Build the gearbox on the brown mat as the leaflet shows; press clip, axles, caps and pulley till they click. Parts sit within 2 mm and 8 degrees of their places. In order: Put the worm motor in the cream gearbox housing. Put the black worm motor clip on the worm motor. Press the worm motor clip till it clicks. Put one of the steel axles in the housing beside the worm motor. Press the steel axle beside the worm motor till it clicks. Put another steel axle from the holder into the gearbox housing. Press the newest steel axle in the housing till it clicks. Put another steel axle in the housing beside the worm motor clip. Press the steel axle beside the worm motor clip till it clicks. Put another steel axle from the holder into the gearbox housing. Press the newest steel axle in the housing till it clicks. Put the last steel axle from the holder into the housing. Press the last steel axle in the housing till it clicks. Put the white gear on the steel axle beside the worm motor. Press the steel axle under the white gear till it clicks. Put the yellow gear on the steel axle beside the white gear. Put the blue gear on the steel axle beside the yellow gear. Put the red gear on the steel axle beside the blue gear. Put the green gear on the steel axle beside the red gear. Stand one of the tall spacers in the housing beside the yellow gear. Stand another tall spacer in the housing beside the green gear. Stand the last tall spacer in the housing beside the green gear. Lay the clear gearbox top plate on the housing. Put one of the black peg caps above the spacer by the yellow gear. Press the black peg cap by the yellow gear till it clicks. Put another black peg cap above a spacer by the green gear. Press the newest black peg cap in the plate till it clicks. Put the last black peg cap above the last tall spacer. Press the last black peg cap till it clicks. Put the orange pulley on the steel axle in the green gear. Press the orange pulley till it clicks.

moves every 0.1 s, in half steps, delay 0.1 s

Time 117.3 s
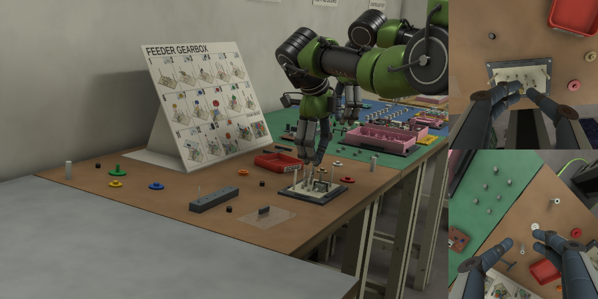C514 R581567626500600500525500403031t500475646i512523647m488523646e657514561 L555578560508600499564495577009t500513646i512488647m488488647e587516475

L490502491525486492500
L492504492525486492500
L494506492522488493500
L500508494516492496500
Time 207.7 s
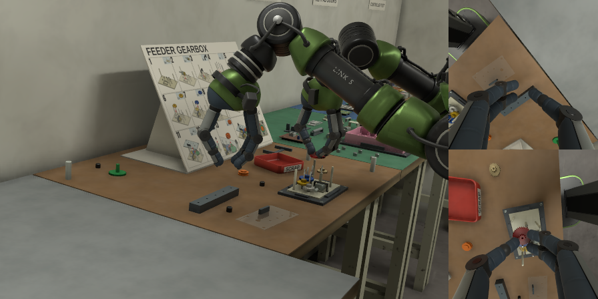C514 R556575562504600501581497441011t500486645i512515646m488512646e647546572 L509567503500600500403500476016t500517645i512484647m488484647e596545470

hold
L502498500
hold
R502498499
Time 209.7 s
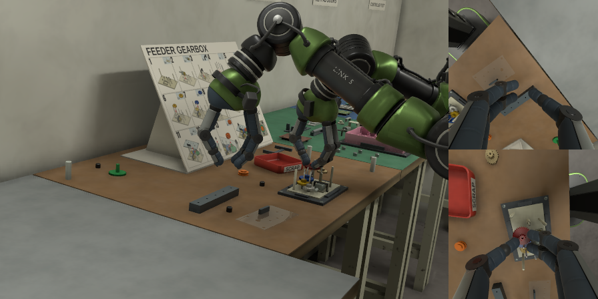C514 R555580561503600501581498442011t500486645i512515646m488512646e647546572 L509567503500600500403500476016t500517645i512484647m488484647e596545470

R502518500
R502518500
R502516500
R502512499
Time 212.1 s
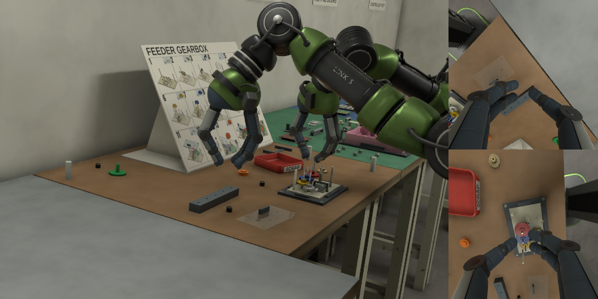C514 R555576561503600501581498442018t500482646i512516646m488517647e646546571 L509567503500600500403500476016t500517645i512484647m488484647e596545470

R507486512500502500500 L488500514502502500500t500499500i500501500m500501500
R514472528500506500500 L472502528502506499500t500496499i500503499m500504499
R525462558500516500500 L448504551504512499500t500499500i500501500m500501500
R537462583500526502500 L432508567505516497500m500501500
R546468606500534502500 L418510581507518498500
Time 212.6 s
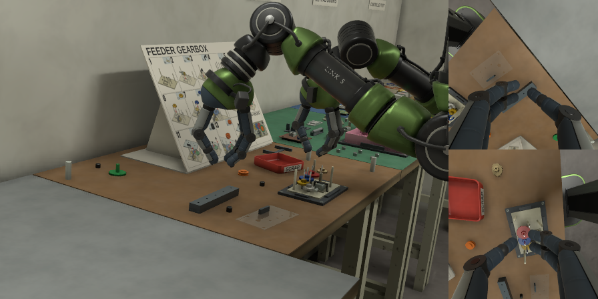C514 R556572564503600501579498439018t500482646i512516646m488517647e647546571 L505568507501600501402501478012t500515645i512486646m488486646e591546473

R553474618500536502500 L413512585507520496500
R554478623500538502500 L410512589507520496500
R555482625501538502500 L408514588507522496500
R553486625502540500500 L408516588507522496500
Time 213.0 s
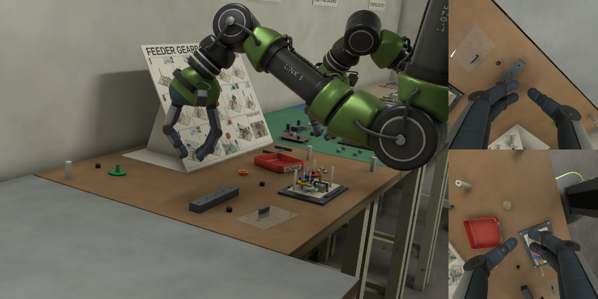C514 R564568583502600499566498425018t500482646i512516646m488517647e654545570 L490570521504600504401504489013t500516645i512485647m488486647e576545481

R555490625502540500500 L408518588507522496500
R553492625502540500500 L408518588507520496500
R554496623503538503500 L408520588507520496500
R550500613504536501500 L410522589507520496500
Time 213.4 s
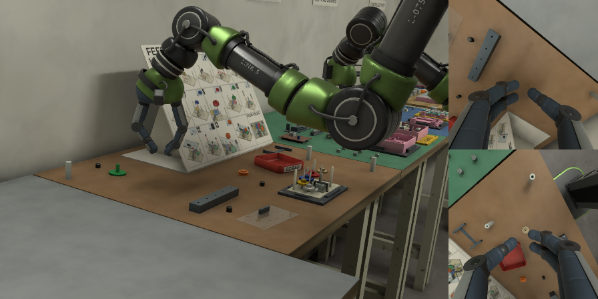C514 R573566604501600499547498412018t500482646i512516646m488517647e655545566 L474573536508599507400508502013t500516645i512485647m488486647e560540491

R543504599504532501500 L412522587507522496500
R533506576502524500500 L419522579507520496500
R524508553502516500500 L429522569505516497500
R515506531502510500500 L446520550504512499500
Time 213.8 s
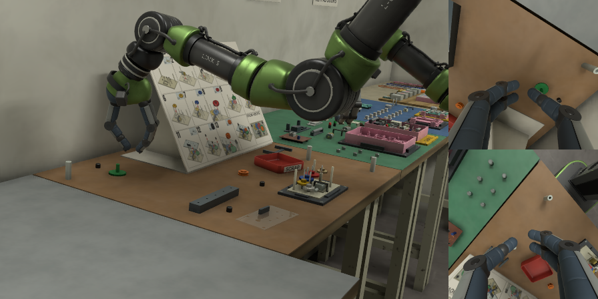C514 R580566622500600499529499404018t500482646i512516646m488517647e652545564 L459577551513599509402511515013t500516645i512485647m488486647e544532500

L464516536502508499500
L481510518
L492502508502502500500
hold
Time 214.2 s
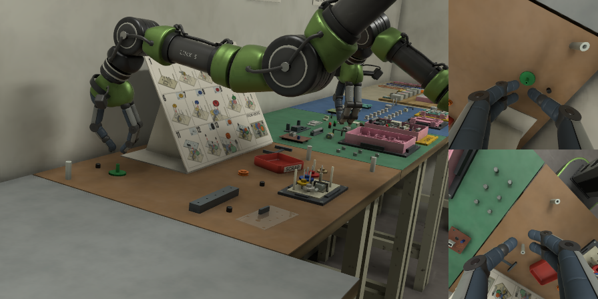C514 R582567626500600500525500403018t500482646i512516646m488517647e652545564 L451580558515598510403513520013t500516645i512485647m488486647e535524505

hold
hold
L503512503
L504524507
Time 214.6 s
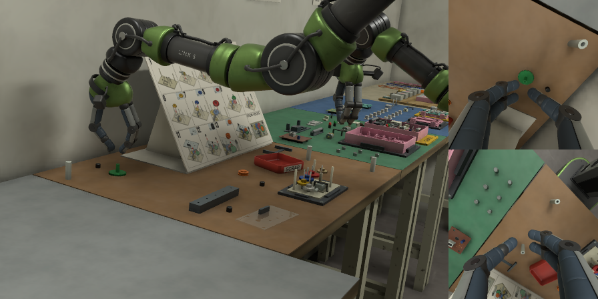C514 R582567626500600500525500403018t500482646i512516646m488517647e652545564 L451580558515598510403512521013t500516645i512485647m488486647e535524505

L506534510
L504538509
L502538507
L503536503
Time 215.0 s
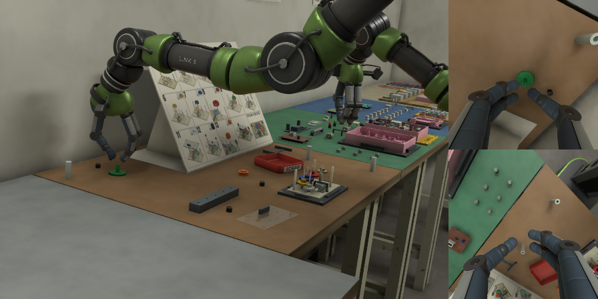C514 R581567626500600500525500403018t500482646i512516646m488517647e652545564 L451586560515598510403512521013t500516645i512485647m488486647e535524506

L502528500
L502520499
L502512499
hold
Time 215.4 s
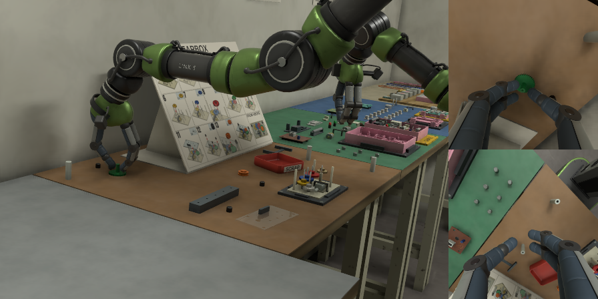C514 R581567626500600500525500403018t500482646i512516646m488517647e652545564 L452591561515598510403512521013t500516645i512485647m488486647e534523507

hold
hold
Lt500495500i500505500m500505500
hold
Lt500501500i500505500m500505500
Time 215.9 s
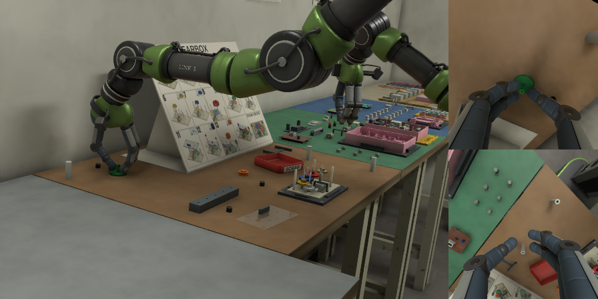C514 R582567626500600500525500403018t500482646i512516646m488517647e652545564 L452591561514598510403512521010t500514646i512487647m488488647e534523507

Lt500502500i500500499m500506500
Lm500505500
Lt500497499i500502499m500501499
Lt500494498i500504499m500501498
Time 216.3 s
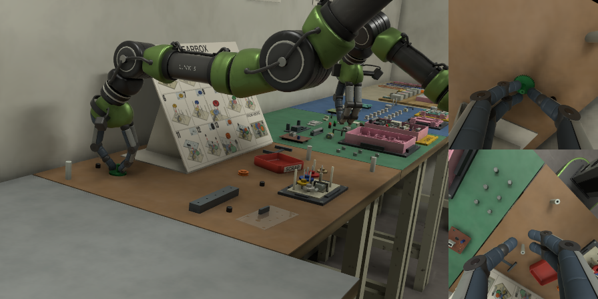C514 R582567626500600500525500403018t500482646i512516646m488517647e652545564 L452591561514598510403512521007t500515646i512488646m488494647e534523507

hold
L500496498
L500492498
L500482500t500497499
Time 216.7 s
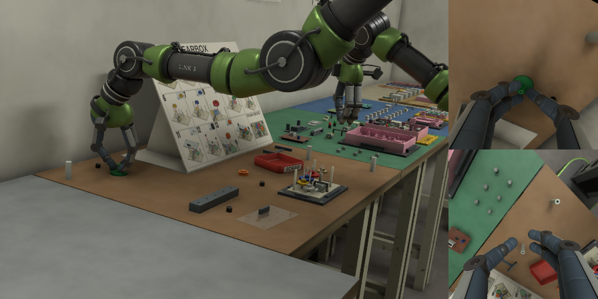C514 R581567626500600500525500403018t500482646i512516646m488517647e652545564 L452591560515598510403512521005t500513645i512488646m488494645e534523507

L502472500
L502466500m500499501
L502466499
L502472499t500498501i500502501m500502501
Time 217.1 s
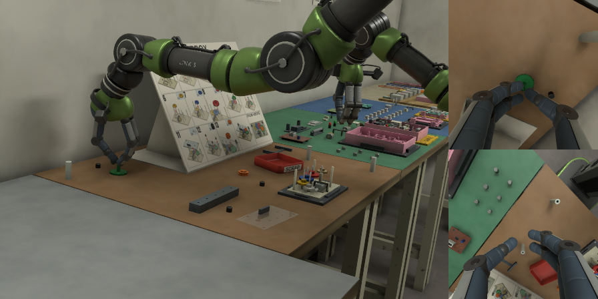C514 R581567626500600500525500403018t500482646i512516646m488517647e652545564 L451587561514598510403512521001t500511644i512492645m488494645e535524507

L502482499m500503501
Lt500497501i500503501
Lt500496500i500503500
Lt500499500i500501500
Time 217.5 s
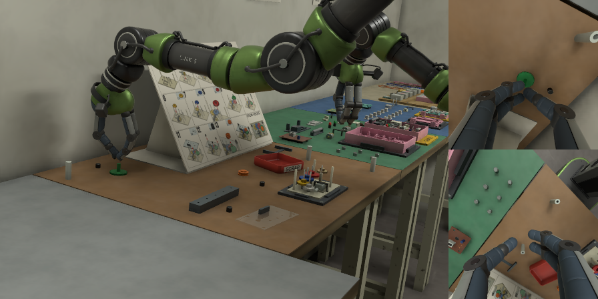C514 R582567626500600500525500403018t500482646i512516646m488517647e652545564 L452585561514598510403512521000t500508645i512494646m488496647e535524506

Lt500496498i500503498m500504498
Li500503499
hold
L502490499t500499499i500501500m500501499
L502480499t500503500i500496500m500495500
L501470496t500508501i500491501m500490501
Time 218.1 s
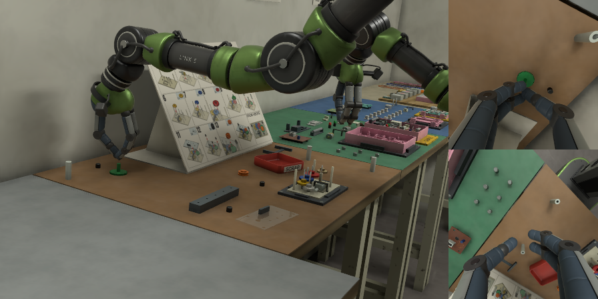C514 R581567626500600500525500403018t500482646i512516646m488517647e652545564 L452584561514598510403512521000t500506644i512496646m488497646e535524506

L500464492t500509501i500490501m500489501
L500474490
L500492490m500496500
L501506494
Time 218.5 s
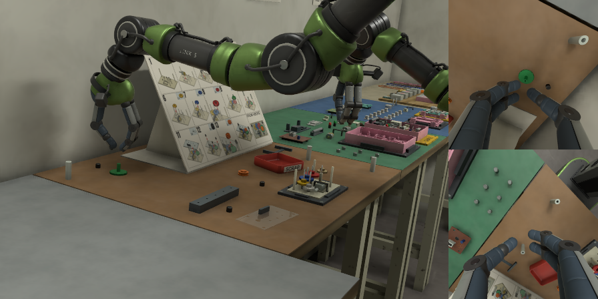C514 R582567626500600500525500403018t500482646i512516646m488517647e652545564 L451579560514598511403512521012t500515645i512487647m488486647e535524506

hold
hold
hold
L502500500
L503510503
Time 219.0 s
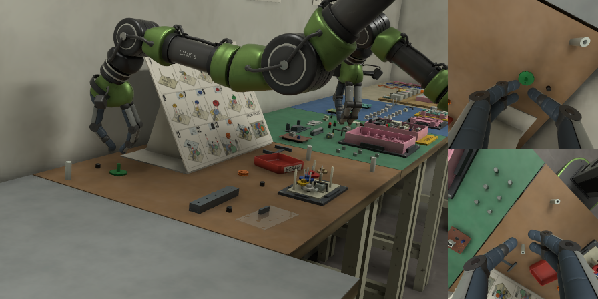C514 R581567626500600500525500403018t500482646i512516646m488517647e652545564 L451580559515598510403512521013t500516645i512486647m488486647e535524506

L504522509
L503532511
L503536511
L504536507
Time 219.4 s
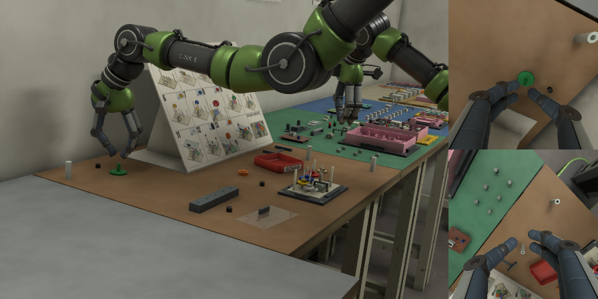C514 R581567626500600500525500403018t500482646i512516646m488517647e652545564 L452584561515598510403512521013t500516645i512486647m488486647e535524506

L503534503
L502528500
L502522499
L502512499
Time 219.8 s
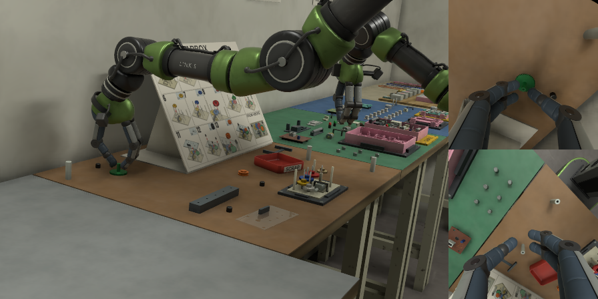C514 R581567626500600500525500403018t500482646i512516646m488517647e652545564 L452590561515598510403512521013t500516645i512486647m488486647e534523507

hold
hold
Lt500497501i500505500m500504500
Lt500496501i500506500m500505500
Lt500496500m500505500
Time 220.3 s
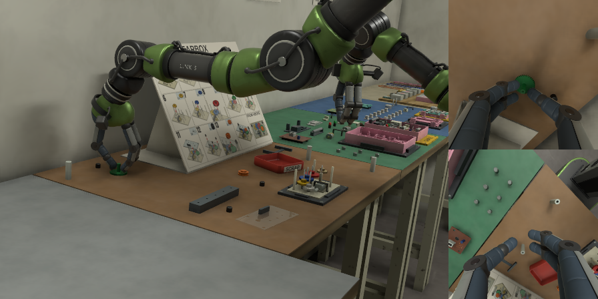C514 R582567626500600500525500403018t500482646i512516646m488517647e652545564 L452591561514598510403512521012t500515645i512486647m488486647e534523507

Lt500495500i500506500m500505500
Lt500495500i500501499m500505500
Lm500505500
Lt500499499i500505498m500501499
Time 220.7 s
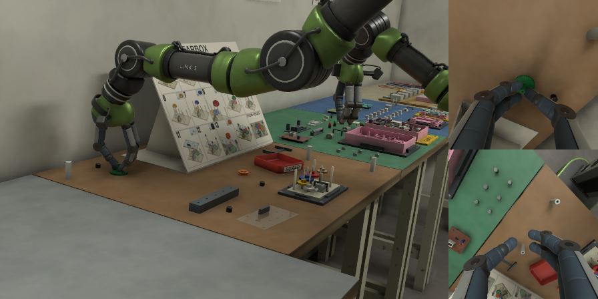C514 R582567626500600500525500403018t500482646i512516646m488517647e652545564 L452591561514598510403512521001t500509646i512490648m488492647e534523507

Lt500498498i500508497m500501498
Lm500500499
L500496498t500496499i500508498m500502500
L500488500i500507498
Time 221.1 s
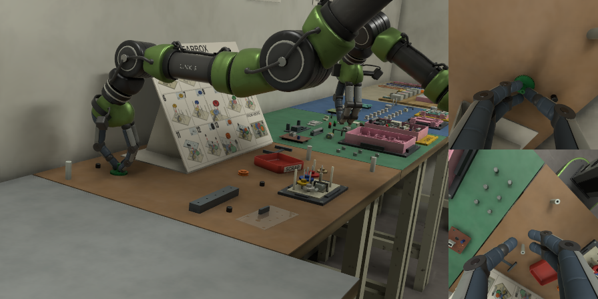C514 R581567626500600500525500403018t500482646i512516646m488517647e652545564 L452591561514598510403512521000t500509645i512491647m488495645e534523507

L500478500
L502468500
L502464499
L502466499
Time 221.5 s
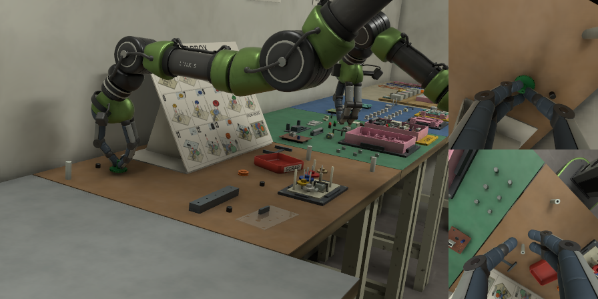C514 R581567626500600500525500403018t500482646i512516646m488517647e652545564 L452589561514598510403512521000t500508645i512492647m488496646e535523507

L502476499
hold
L502496499
hold
